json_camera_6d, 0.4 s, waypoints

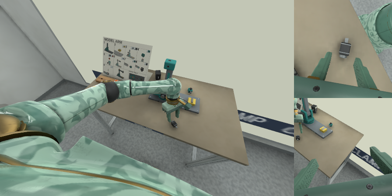R 524 159 164, -10 -37 92, 87 -49 -11, 110. L 155 116 578, 16 82 55, -88 37 -29, 47. Base. Head 21 52. Camera 580, 0 -61 -79
{"right": {"position": [0.524, 0.159, 0.164], "rotation": [-0.492, -0.788, -0.371, 0.865, -0.490, -0.105], "gripper": 0.110}, "left": {"position": [0.155, 0.116, 0.578], "rotation": [0.441, 0.441, -0.781, -0.882, 0.372, -0.288], "gripper": 0.047}, "base": [0.000, 0.000, 0.000], "head": [0.367, 0.909]}

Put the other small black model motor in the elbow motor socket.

{"right": {"position": [0.524, 0.159, 0.164], "rotation": [-0.492, -0.787, -0.371, 0.865, -0.491, -0.106], "gripper": 0.110}, "left": {"position": [0.168, 0.152, 0.592], "rotation": [0.441, 0.439, -0.782, -0.881, 0.376, -0.286], "gripper": 0.047}, "base": [0.000, 0.000, 0.000], "head": [0.367, 0.909]}
